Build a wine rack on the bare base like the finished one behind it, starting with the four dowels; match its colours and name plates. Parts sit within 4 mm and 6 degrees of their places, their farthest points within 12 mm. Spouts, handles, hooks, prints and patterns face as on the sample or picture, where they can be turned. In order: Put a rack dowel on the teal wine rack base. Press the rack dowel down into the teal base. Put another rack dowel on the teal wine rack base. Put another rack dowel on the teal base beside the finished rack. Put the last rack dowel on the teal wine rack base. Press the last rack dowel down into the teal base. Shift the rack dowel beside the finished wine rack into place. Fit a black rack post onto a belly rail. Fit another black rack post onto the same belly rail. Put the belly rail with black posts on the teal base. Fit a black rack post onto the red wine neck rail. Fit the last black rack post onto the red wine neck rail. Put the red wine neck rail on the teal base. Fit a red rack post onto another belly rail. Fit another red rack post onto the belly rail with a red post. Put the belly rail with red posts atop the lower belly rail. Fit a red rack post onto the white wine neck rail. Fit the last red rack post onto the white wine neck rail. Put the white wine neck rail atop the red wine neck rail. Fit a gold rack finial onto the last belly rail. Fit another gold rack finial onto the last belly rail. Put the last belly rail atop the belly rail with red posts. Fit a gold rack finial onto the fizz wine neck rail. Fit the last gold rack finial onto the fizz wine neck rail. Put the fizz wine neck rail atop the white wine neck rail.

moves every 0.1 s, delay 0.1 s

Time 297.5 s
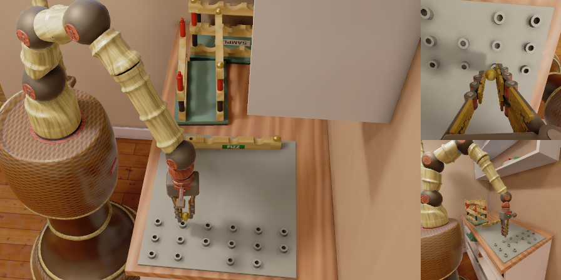C551 R479855472500600499400500500020e425704507

R501494555
R501494555
R500494555
R500495555
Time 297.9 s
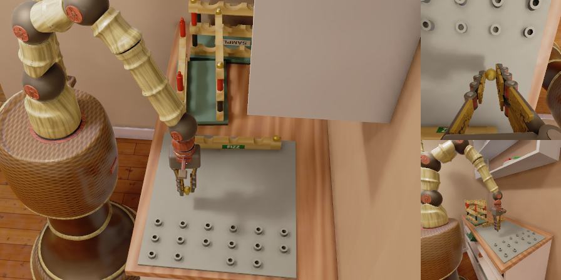C551 R480853495500600499400500500020e423699519

R501495555
R501495554
R501494554
R501495554
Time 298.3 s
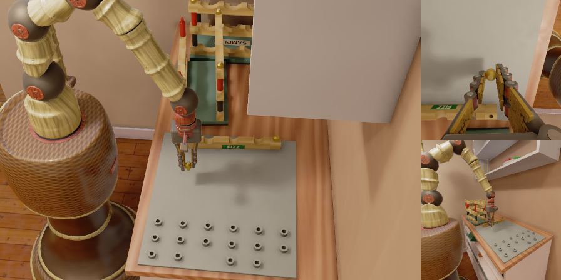C551 R481851518500600499400500500020e422696531

R501496555
R501497554
R501498551
R501500546
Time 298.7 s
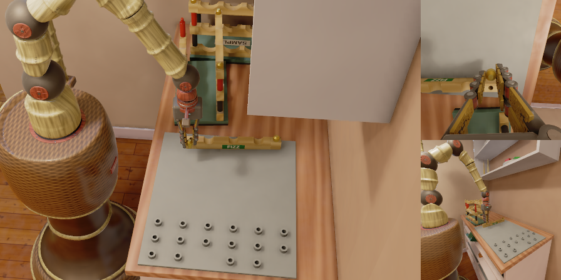C551 R481850541500600499400500500020e421695541

R500502534
R500504521
R500503509
hold
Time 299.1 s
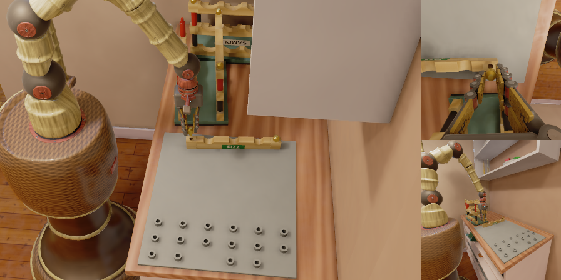C551 R482852554500600499400500500020e422696548

hold
hold
hold
hold
hold
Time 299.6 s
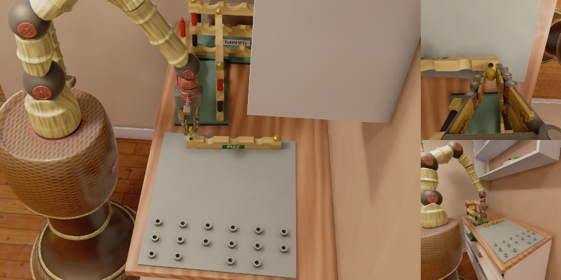C551 R482852554500600500400500500020e422696548

R498499498
hold
R499498499
hold
hold
